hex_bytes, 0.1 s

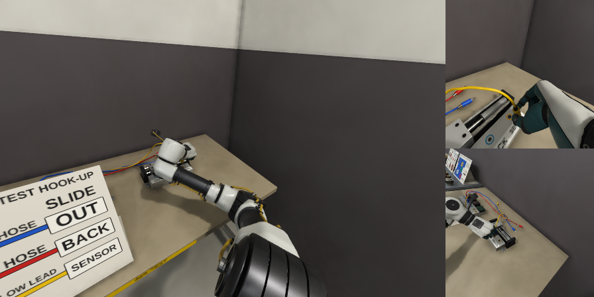R -165 452 642, -30 87 38, 55 -16 82, 3, tips 15 34 124, 16 59 126, 7 45 63, -10 43 56, -22 42 51. Base. Head -67 29. Camera 562, 3 52 86, 100 -6 0

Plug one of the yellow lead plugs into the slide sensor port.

7F881A80C7E088D8A4FFF800800800800800800800800800800800800800800800800800800800800
